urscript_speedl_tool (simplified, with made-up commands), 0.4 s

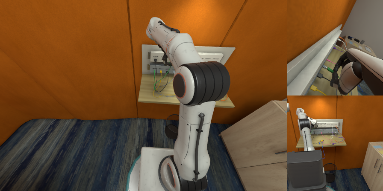R 202 387 647, 2 98 19, 100 0 -9, 0, tips 24 55 155, 27 75 157, 9 64 90, -14 61 80, -31 59 73. Base. Camera 1418, 0 74 67, 100 0 0

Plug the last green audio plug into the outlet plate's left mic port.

speedl(in_tool([0.030, -0.001, 0.004, 0.00, 0.00, 0.00]), a=5)
rq_move(255)
set_thumb([0.000, -0.002, 0.000])
set_index([-0.002, 0.001, 0.001])
set_middle([0.000, 0.000, -0.003])
set_ring([0.000, 0.000, -0.002])
set_little([0.000, 0.000, 0.000])
set_base([0.000, 0.000, 0.000])
